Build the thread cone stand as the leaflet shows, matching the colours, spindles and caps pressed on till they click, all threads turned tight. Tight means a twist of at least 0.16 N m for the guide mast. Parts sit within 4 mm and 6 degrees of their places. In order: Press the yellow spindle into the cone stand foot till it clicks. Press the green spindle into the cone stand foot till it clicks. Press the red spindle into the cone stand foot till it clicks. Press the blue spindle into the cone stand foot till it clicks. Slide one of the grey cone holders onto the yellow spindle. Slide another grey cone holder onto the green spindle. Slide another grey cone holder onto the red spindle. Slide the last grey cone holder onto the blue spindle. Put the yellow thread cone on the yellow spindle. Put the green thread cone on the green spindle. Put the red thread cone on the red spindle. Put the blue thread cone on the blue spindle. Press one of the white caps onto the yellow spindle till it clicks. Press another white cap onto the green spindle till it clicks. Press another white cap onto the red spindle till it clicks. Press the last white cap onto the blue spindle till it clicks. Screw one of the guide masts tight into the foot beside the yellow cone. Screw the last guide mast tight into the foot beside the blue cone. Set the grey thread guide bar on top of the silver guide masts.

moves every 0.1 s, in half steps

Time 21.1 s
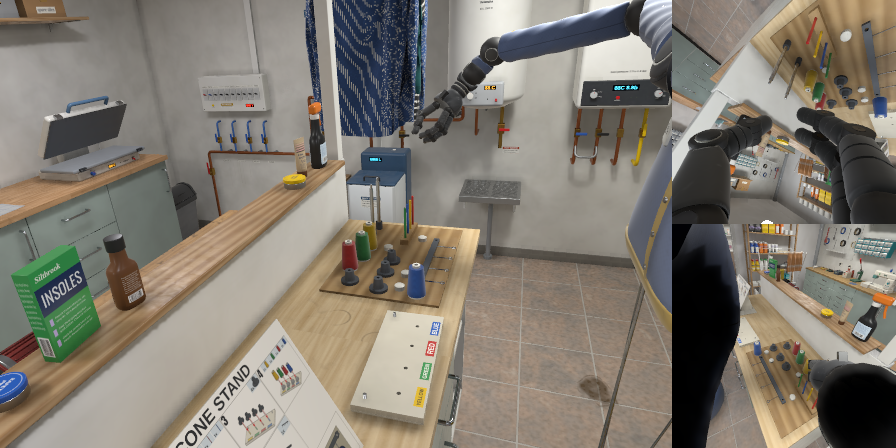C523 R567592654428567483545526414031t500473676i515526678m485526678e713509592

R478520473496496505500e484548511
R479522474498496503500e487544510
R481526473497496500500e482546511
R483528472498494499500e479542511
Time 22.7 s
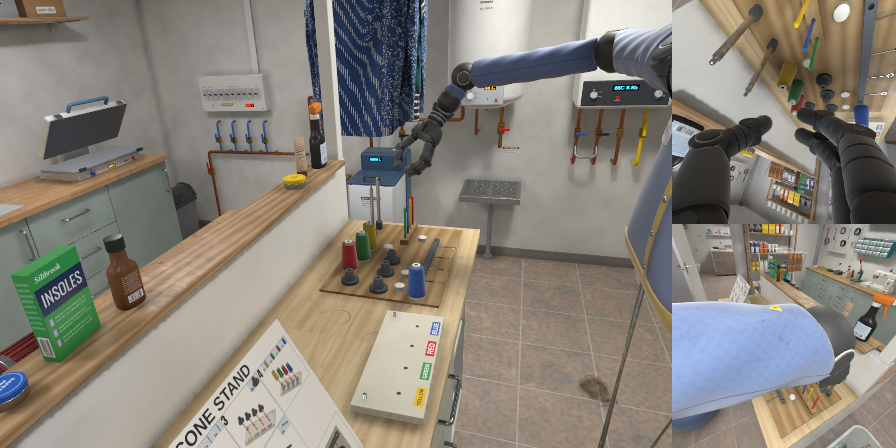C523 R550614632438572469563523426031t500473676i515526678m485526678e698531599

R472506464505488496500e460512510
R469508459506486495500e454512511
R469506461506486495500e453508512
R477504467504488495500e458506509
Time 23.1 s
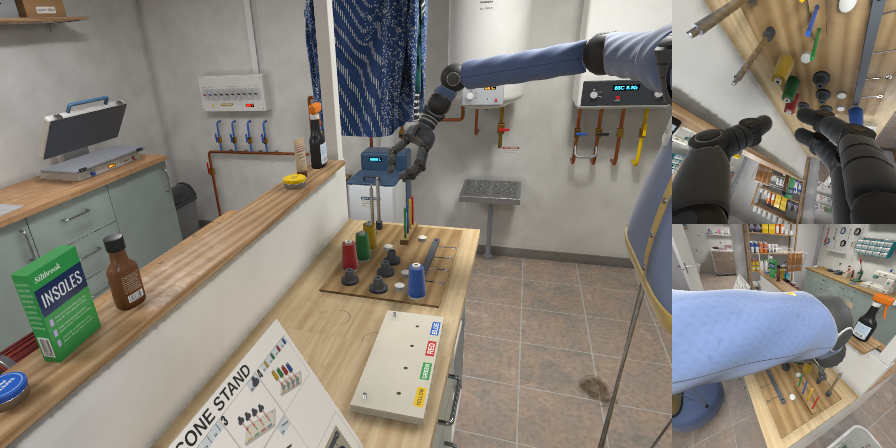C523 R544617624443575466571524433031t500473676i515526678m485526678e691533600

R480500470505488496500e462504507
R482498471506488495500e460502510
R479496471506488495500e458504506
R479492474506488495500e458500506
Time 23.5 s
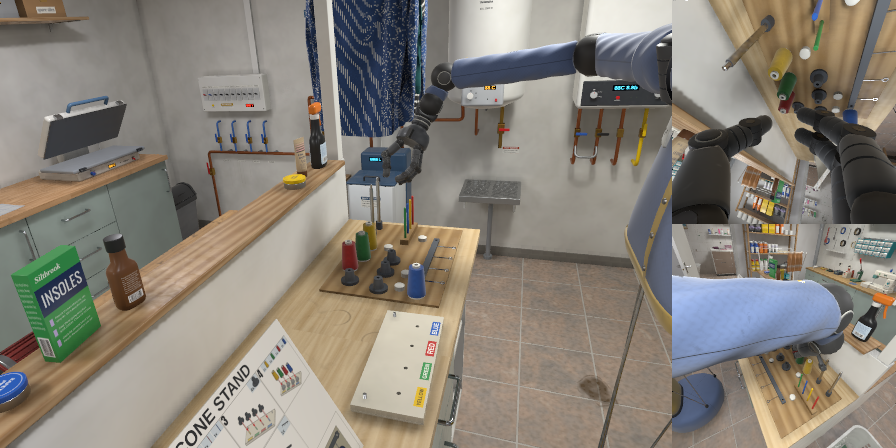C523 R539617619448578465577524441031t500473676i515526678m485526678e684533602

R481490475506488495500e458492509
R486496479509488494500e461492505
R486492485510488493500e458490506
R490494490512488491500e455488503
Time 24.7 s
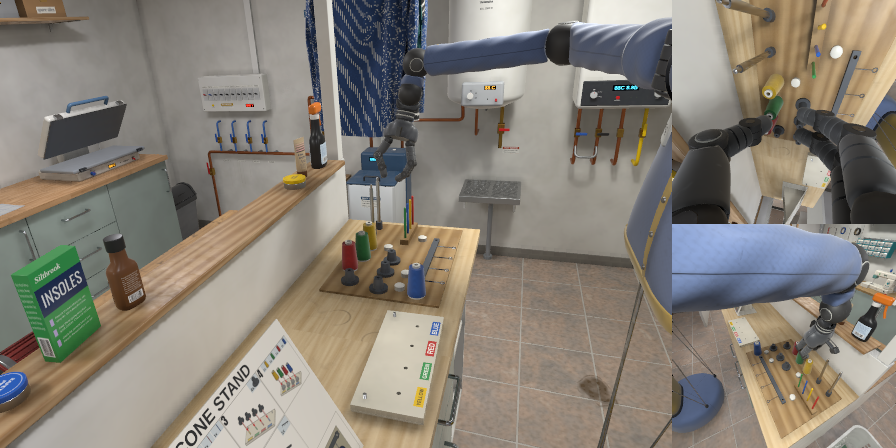C523 R539617623474594479591517464031t500473676i515526678m485526678e664524603

R517498521515494484500e460478500
R519496522513496482500e458478499
R515490516511496486500e461476498
R514496511510498487500e467478497
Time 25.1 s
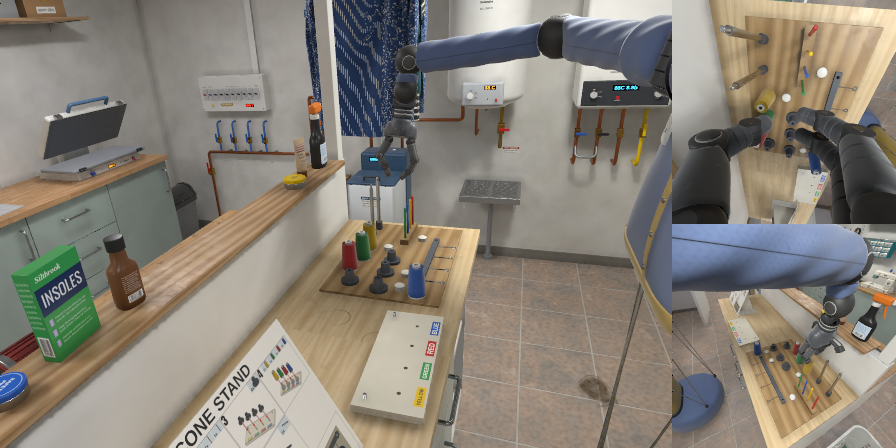C523 R543618628484598486594511468031t500473676i515526678m485526678e658519603

R511494508508498489500e470476497
R510492507506498489500e465476496
R510490507504500491500e465478496
R510490507504500491500e468480496
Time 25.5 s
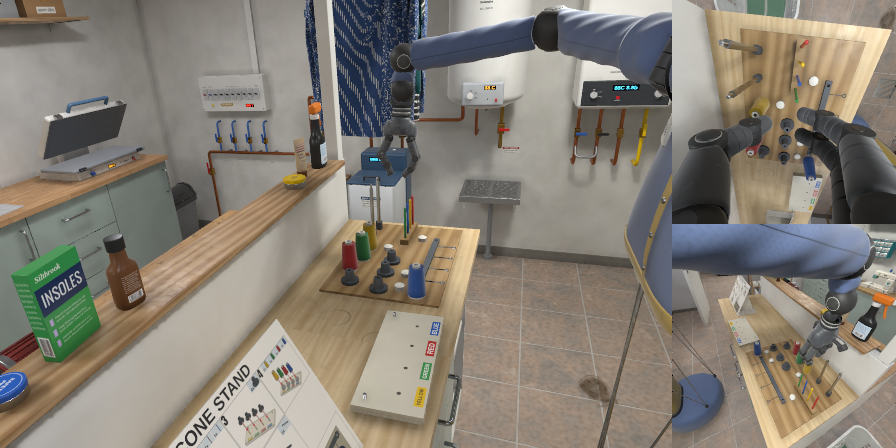C523 R545617630491599490595505469031t500473676i515526678m485526678e654514603

R511490506506500492500e475482496
R511490506506500492500e478480496
R511488506505500494500e475480496
R511488506503500492500e474480495
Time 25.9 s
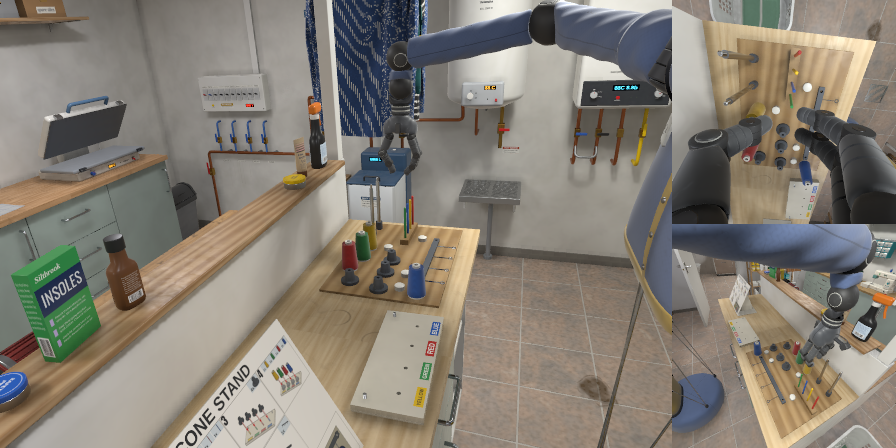C523 R547616632496600493595502469031t500473676i515526678m485526678e651509602

R512488507505500494500e476478495
R513486510505500494500e479478494
R513484510505502494500e481484495
R511486508505502494500e476482495
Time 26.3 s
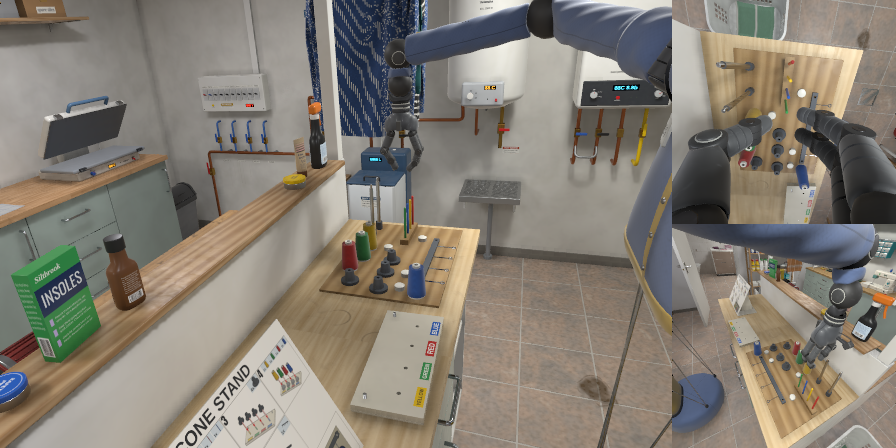C523 R549614635501600496595498468031t500473676i515526678m485526678e649505601

R511486508505502494500e479482494
R511486508504500495500e481486495
R512486507504500495500e484486495
R512486507504502495500e484486495
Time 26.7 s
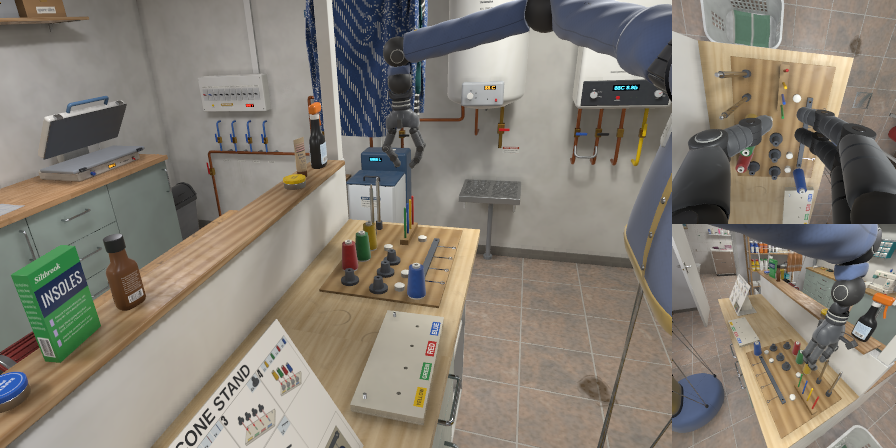C523 R552612637504600499594496468031t500473676i515526678m485526678e647501600

R511484508504502495500e484488495
R510486507e484488495
R511488506502500497500e485490496
R511486506505500496500e485490496
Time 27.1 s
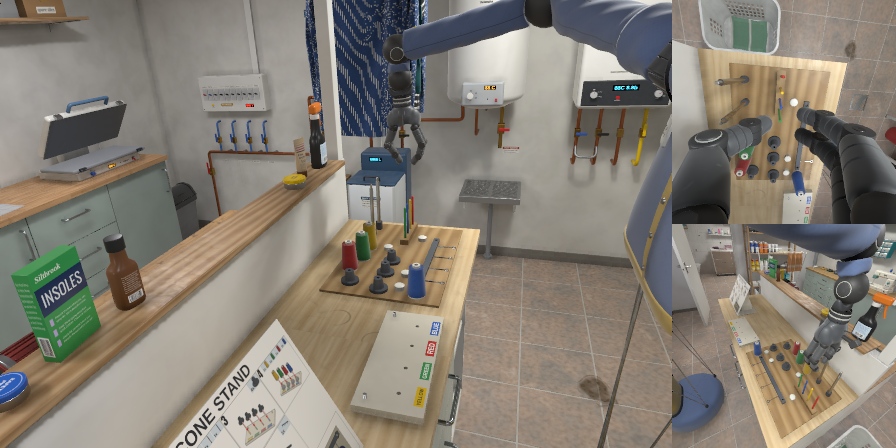C523 R553610639506600500594494467031t500473676i515526678m485526678e646497599

R509488504e485490496
R508490503502502497500
R508488503
R508490503
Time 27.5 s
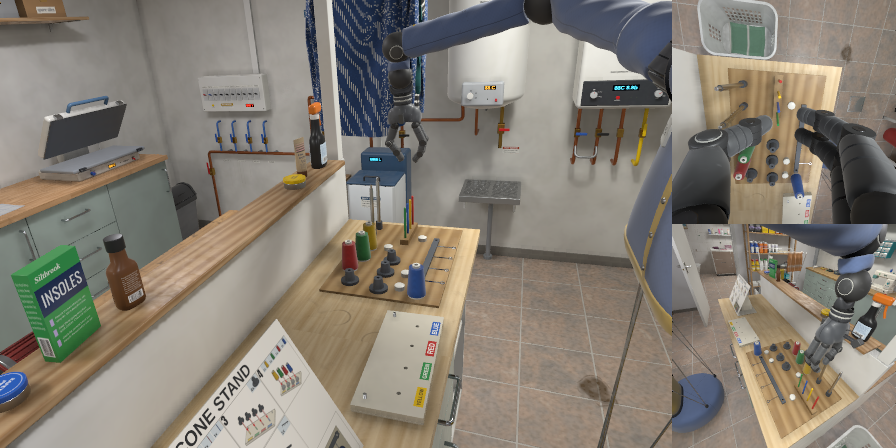C523 R555608641508600502594493466031t500473676i515526678m485526678e645495599

R508492503501500498500
R507492500
R504492498501500498500e485494496
R504494498503502500500
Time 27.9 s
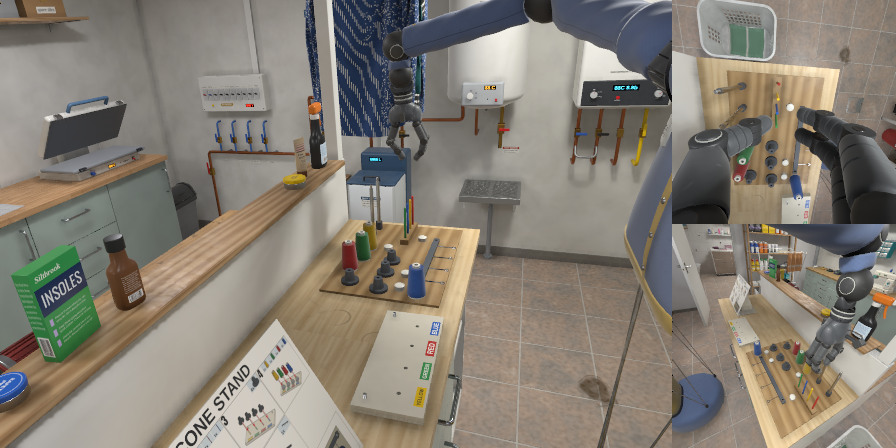C523 R556607642509600502594492466031t500473676i515526678m485526678e645494598

R502494497
hold
hold
hold
R501508496
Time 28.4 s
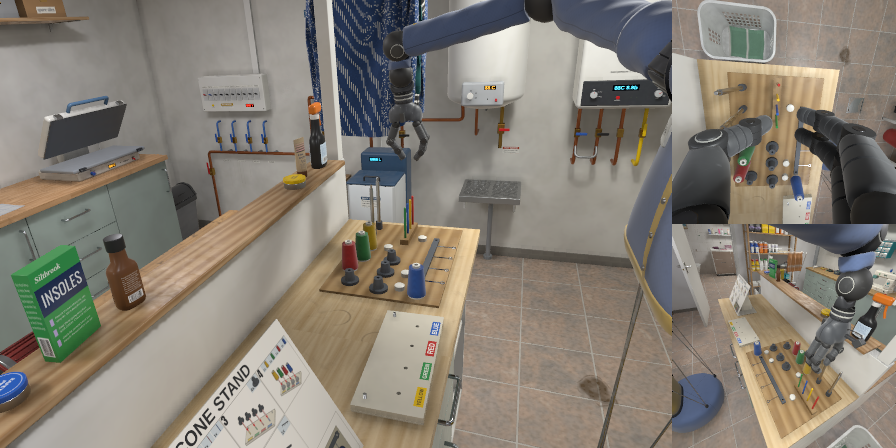C523 R556607642509600503593493465031t500473676i515526678m485526678e646494598

R501522496
R502546497
R502566497500498500500
R502580497e478552509
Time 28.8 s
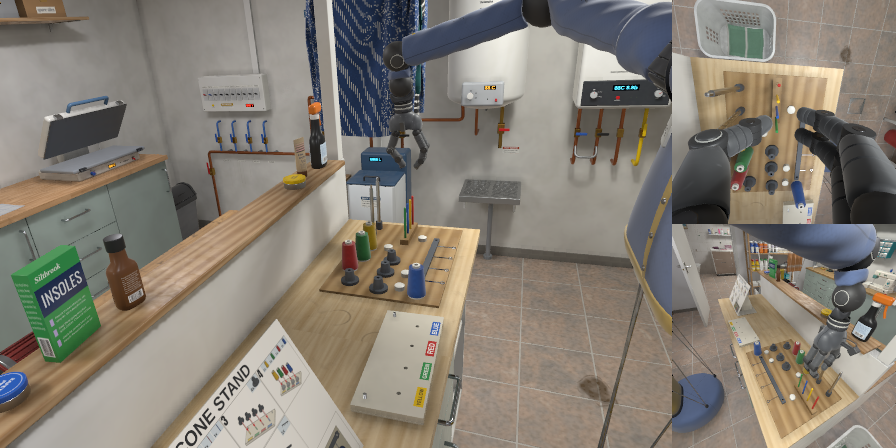C523 R556617642510599503594492465031t500473676i515526678m485526678e644498599

R501586498500500500500e477554507
R502586497e481562508
R501580496e487564508
R504562495
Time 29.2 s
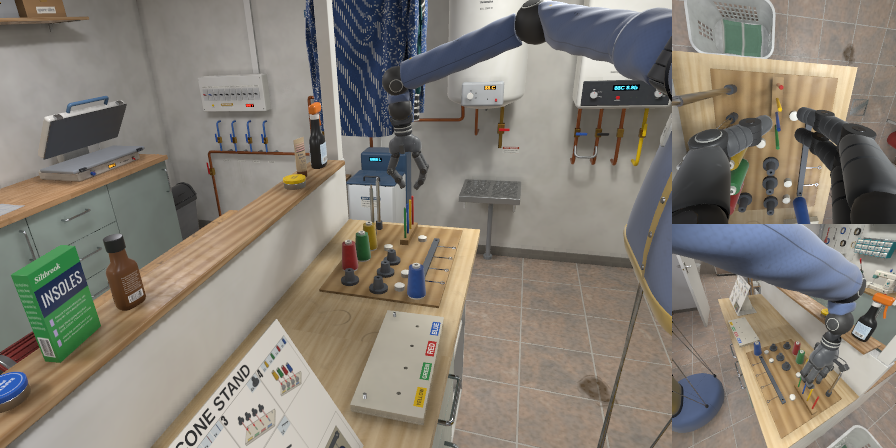C523 R556636642510599503593491465031t500473676i515526678m485526678e641510601

R502540497
R502518497
hold
hold
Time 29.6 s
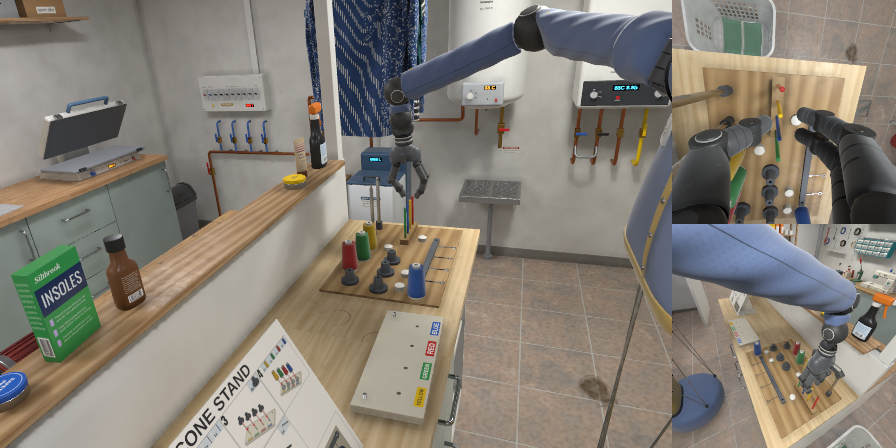C523 R556642642510599503593492465031t500473676i515526678m485526678e640513601

R501496496i500499500m500499500
R497502498t500504501i500495500m500495500
R492510497e478520499
R495520496t500504500i500495500m500495500e484534501
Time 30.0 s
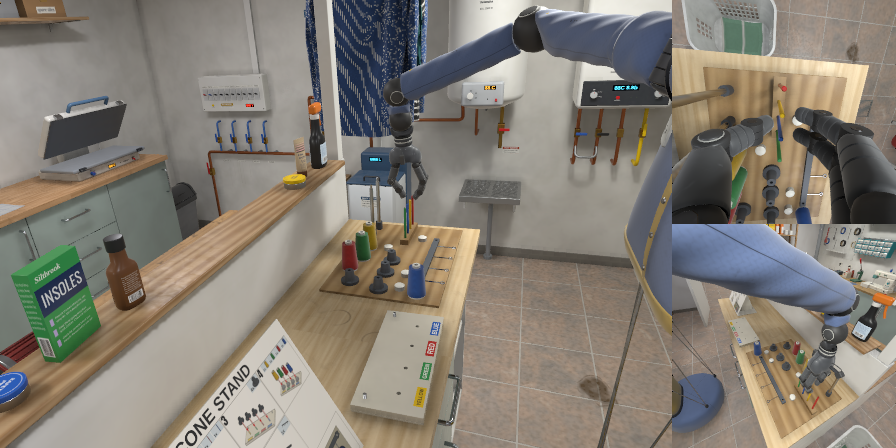C523 R555643642510599503593492465024t500476677i515523678m485523678e639514601

R501530496t500506500i500495500m500495500
R502536497t500506500i500495500m500495500
R502536497t500505500i500495500m500495500
R502530497t500506500i500494500m500494500
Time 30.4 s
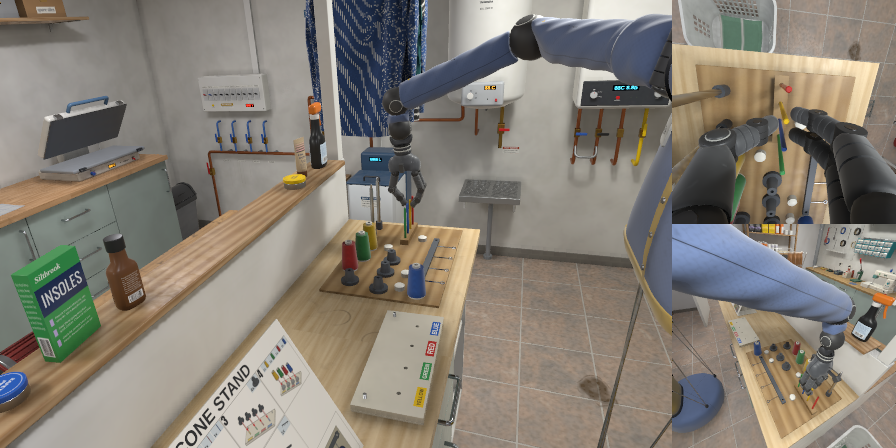C523 R555651642510599503593492465013t500482677i515517678m485517678e638519601

R501522496t500506500i500494500m500494500
R501510496t500505500i500494500m500494500
R502502497t500506500i500494500m500494500
Rt500501499i500499499m500499499
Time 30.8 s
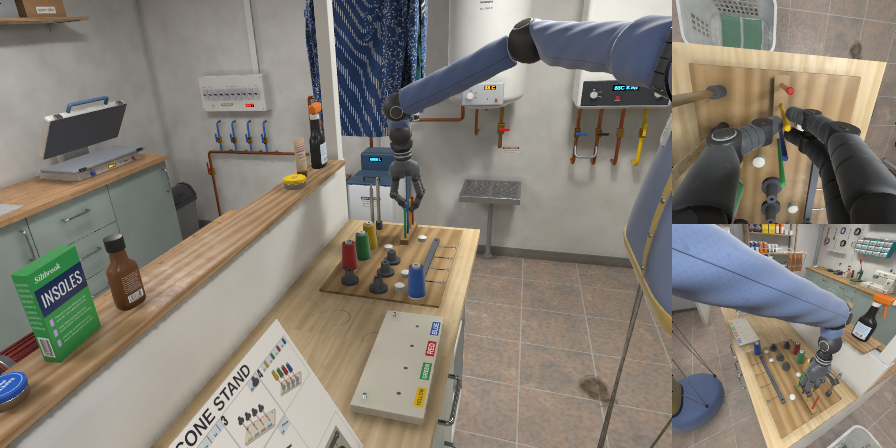C523 R555654642510599503593492465000t500488677i515511679m485510678e637521601

Rt500503498i500497498m500498498
Rt500506497i500495497m500497498
Rt500507497i500494497m500496498
hold
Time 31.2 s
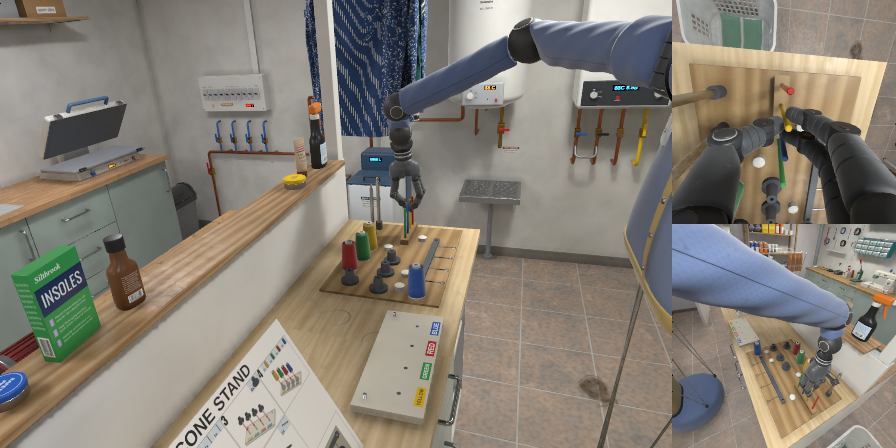C523 R555655642510599503593492465000t500490676i515511678m485507676e637521601

Ri500493498
hold
R502490497
R502480497i500493497
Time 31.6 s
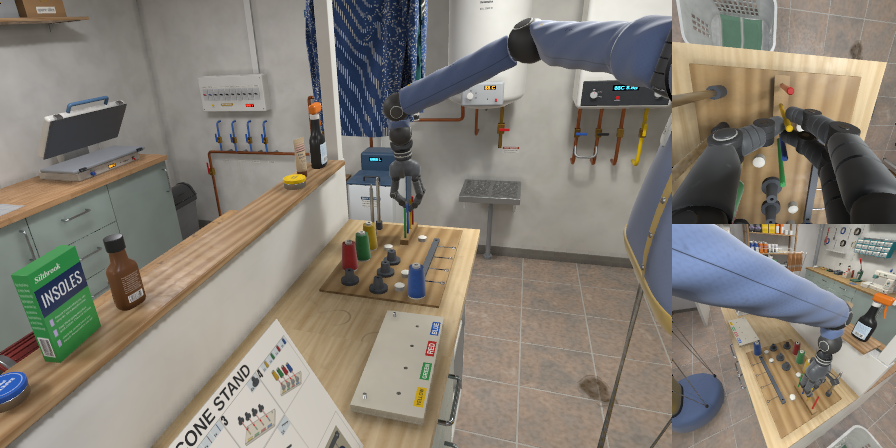C523 R555654642510599503593492465000t500490676i515511678m485506676e637520601

R501470496
R501460496
R501452498
R501436498
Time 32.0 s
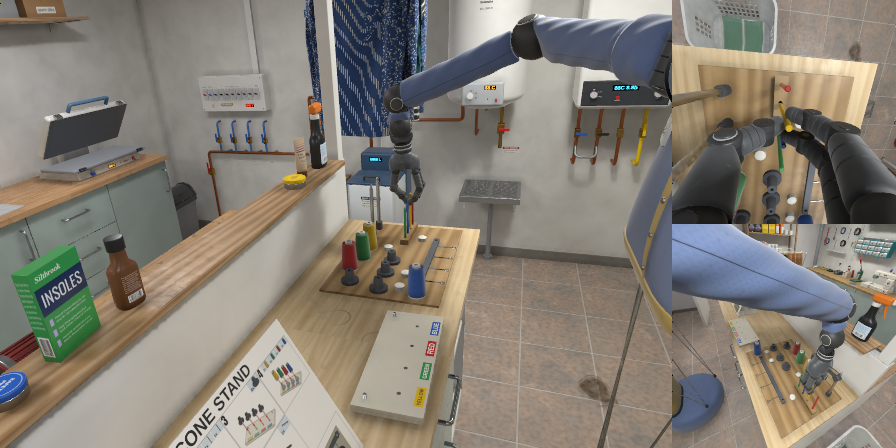C523 R555647642509600503594492465000t500490676i515511678m485506676e640518601

R502420497e495464496
R499396494e499450494
R497384490
R498394476498502499500
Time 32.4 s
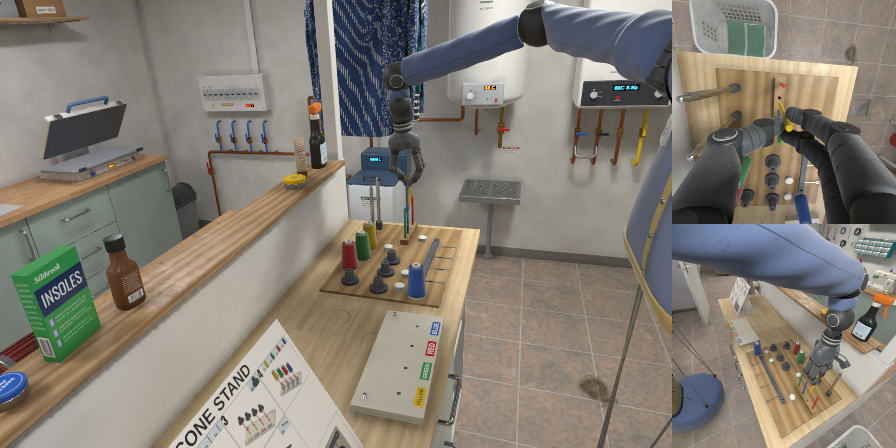C523 R555627641509600503594493465000t500490676i515511678m485506676e644509601

R494412458500504497500
R490434434500506497500
R484450412500508497500e495482496
R482472391498510499500e490488497
